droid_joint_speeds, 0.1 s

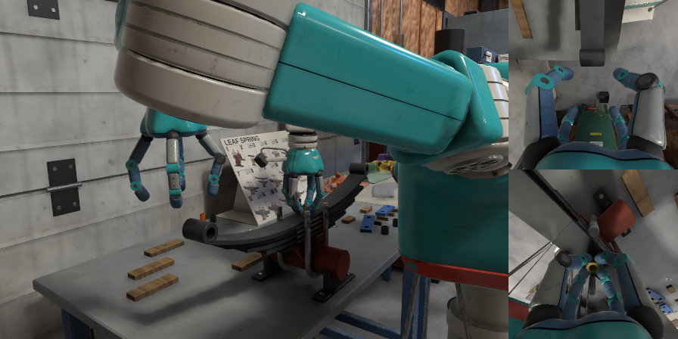R joints 95 21 -75 102 -87 88 14, 343 30 158, 0 0 -100, -7 -100 0, 12, tips 0 -13 122, 12 0 122, 0 12 123, -14 0 122. L joints 73 89 -50 117 -72 100 -93, 377 367 264, -1 -1 -100, -78 -63 1, 77, tips 0 45 123, 45 0 123, 0 -45 123, -45 0 123. Torso joints 425. Base. Camera 18 755 381, 51 -84 -17, -86 -52 -3

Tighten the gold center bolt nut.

[0.05, 0.00, -0.03, -0.02, 0.05, -0.04, 2.20, 1.00, 0.000, 0.000, 0.000, 0.000, 0.000, 0.000, 0.000, 0.000, 0.000, 0.000, 0.000, 0.000, 0.00, 0.00, 0.00, 0.00, 0.00, 0.00, 0.00, 0.39, 0.000, 0.000, 0.000, 0.000, 0.000, 0.000, 0.000, 0.000, 0.000, 0.000, 0.000, 0.000, 0.000, 0.000, 0.000, 0.00]
